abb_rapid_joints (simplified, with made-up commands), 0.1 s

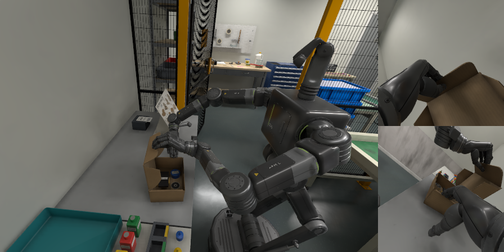R joints 80 27 -124 44 1 68 63, 534 -145 864, -3 40 -92, -7 91 40, 96, tips 15 -12 123, 21 106 124, 4 108 125, -13 107 122, -28 104 102. L joints 66 19 -94 91 -41 -82 103, 615 33 1054, 93 7 -37, -37 -2 -93, 0, tips 15 -38 124, 20 -50 125, 4 -50 126, -12 -50 122, -27 -52 109. Torso joints 344. Base. Camera 467 670 1523, 0 -87 -49, -100 -2 5
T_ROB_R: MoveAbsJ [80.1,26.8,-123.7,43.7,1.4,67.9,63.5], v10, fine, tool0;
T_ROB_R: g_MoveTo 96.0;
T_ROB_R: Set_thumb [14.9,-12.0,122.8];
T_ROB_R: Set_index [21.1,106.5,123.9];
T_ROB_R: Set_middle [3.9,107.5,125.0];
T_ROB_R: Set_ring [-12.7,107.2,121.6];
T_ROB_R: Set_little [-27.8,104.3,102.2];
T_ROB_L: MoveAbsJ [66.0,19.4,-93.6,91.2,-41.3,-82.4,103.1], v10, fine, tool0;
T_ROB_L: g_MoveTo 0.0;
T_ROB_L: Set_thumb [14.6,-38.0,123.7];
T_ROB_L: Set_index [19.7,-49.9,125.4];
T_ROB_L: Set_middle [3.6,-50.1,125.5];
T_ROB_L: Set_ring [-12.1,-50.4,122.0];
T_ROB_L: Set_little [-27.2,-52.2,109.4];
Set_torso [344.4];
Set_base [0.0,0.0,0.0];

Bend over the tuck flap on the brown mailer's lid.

T_ROB_R: MoveAbsJ [80.1,26.3,-124.5,43.8,0.5,67.0,64.0], v50, fine, tool0;
T_ROB_R: g_MoveTo 89.4;
T_ROB_R: Set_thumb [14.9,-12.1,122.8];
T_ROB_R: Set_index [21.1,100.8,125.8];
T_ROB_R: Set_middle [4.8,100.6,127.7];
T_ROB_R: Set_ring [-12.7,107.0,121.7];
T_ROB_R: Set_little [-27.6,103.7,102.8];
T_ROB_L: MoveAbsJ [63.0,16.9,-97.2,82.8,-55.1,-85.6,111.7], v400, fine, tool0;
T_ROB_L: Set_thumb [20.4,-70.6,106.8];
T_ROB_L: Set_index [19.3,-33.3,117.4];
T_ROB_L: Set_middle [4.4,-43.1,121.9];
T_ROB_L: Set_ring [-11.0,-43.5,118.6];
T_ROB_L: Set_little [-26.3,-48.2,107.9];
Set_base [0.1,0.1,0.0];
